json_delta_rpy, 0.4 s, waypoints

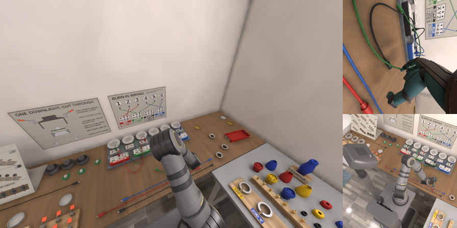R 403 -218 35, 3 -55 -83, 100 6 0, 42, tips 13 2 99, 13 77 100, 5 36 63. Base. Camera 20 122 756, 75 -34 -57, -42 -91 0

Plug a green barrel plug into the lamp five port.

{"arm": {"position": {"x": 12.0, "y": 2.6, "z": -9.2}, "grip": 0.74, "thumb": {"thumb_x": 0.7, "thumb_y": -12.2, "thumb_z": 4.7}, "index": {"index_x": 0.0, "index_y": 11.1, "index_z": 4.5}, "middle": {"middle_x": 0.0, "middle_y": 0.0, "middle_z": 0.1}}, "base": {"forward": 0.1, "left": -0.1, "turn_left": 0.0}}
